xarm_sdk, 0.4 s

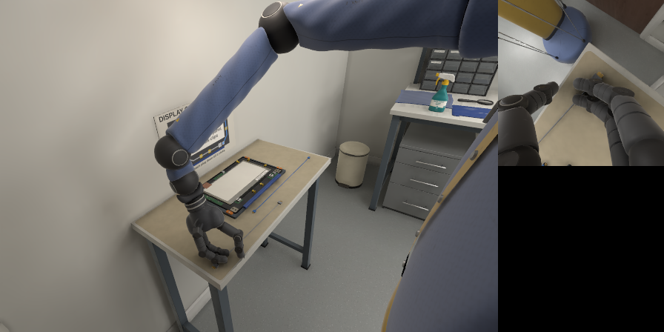R 602 33 833, -40 -7 -91, 69 64 -35, 25, tips 0 -52 177, 15 -4 167, -15 -4 167. Base. Camera 164 330 1468, 61 -59 -52, -72 -70 -5
arm.set_servo_cartesian([601.7, 33.4, 832.9, -158.9, -11.8, 128.3])
arm.set_gripper_position(142)
arm.move_thumb(0.0, -51.7, 176.6)
arm.move_index(15.2, -3.7, 167.4)
arm.move_middle(-15.2, -4.0, 167.2)
base.move(0.0, 0.0, 0.0)

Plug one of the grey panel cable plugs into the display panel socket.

arm.set_servo_cartesian([601.9, 33.2, 829.2, -159.0, -11.8, 128.3])
arm.set_gripper_position(152)
arm.move_thumb(0.0, -52.5, 177.0)
arm.move_index(15.2, -3.0, 167.9)
arm.move_middle(-15.2, -0.5, 170.0)
